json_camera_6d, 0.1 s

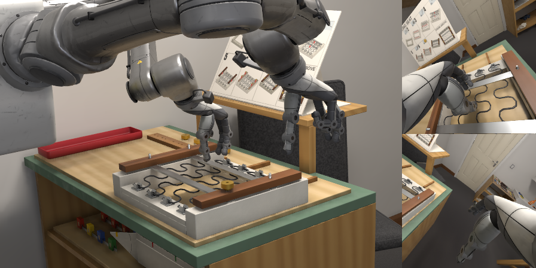R 204 13 1265, 5 96 27, 82 -19 54, 104, tips 9 -10 133, 26 112 135, 7 113 135, -11 43 72. L 32 43 1566, 6 96 28, -59 26 -76, 39, tips 14 -23 134, 25 -78 136, 7 -79 135, -11 -43 71. Base. Camera 592, -5 -96 -26
{"right": {"position": [0.204, 0.013, 1.265], "rotation": [-0.573, -0.190, 0.797, 0.818, -0.191, 0.543], "gripper": 0.104, "thumb": [0.009, -0.010, 0.133], "index": [0.026, 0.112, 0.135], "middle": [0.007, 0.113, 0.135], "ring": [-0.011, 0.043, 0.072]}, "left": {"position": [0.032, 0.043, 1.566], "rotation": [0.803, 0.115, -0.585, -0.593, 0.258, -0.763], "gripper": 0.039, "thumb": [0.014, -0.023, 0.134], "index": [0.025, -0.078, 0.136], "middle": [0.007, -0.079, 0.135], "ring": [-0.011, -0.043, 0.071]}, "base": [0.000, 0.000, 0.000]}

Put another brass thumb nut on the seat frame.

{"right": {"position": [0.204, 0.013, 1.265], "rotation": [-0.573, -0.190, 0.797, 0.818, -0.192, 0.543], "gripper": 0.104, "thumb": [0.009, -0.010, 0.133], "index": [0.026, 0.112, 0.135], "middle": [0.007, 0.113, 0.135], "ring": [-0.011, 0.043, 0.072]}, "left": {"position": [0.023, 0.032, 1.620], "rotation": [0.813, 0.112, -0.571, -0.578, 0.260, -0.773], "gripper": 0.038, "thumb": [0.014, -0.023, 0.134], "index": [0.026, -0.078, 0.136], "middle": [0.007, -0.079, 0.135], "ring": [-0.011, -0.044, 0.070]}, "base": [0.000, 0.000, 0.000]}
